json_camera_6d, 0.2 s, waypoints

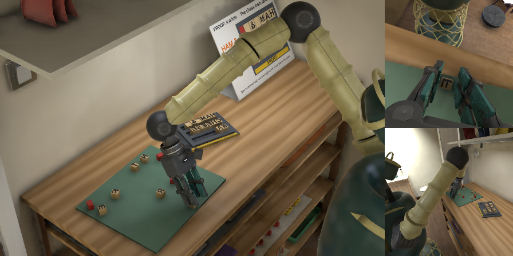R 6 196 1573, 39 87 28, -60 48 -64, 30. Base. Camera 1150, 0 -80 -60
{"arm": {"position": [0.006, 0.196, 1.573], "rotation": [0.699, -0.085, -0.710, -0.597, 0.478, -0.644], "gripper": 0.030}, "base": [0.000, 0.000, 0.000]}

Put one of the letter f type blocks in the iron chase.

{"arm": {"position": [0.006, 0.196, 1.573], "rotation": [0.700, -0.085, -0.710, -0.597, 0.477, -0.645], "gripper": 0.016}, "base": [0.000, 0.000, 0.000]}
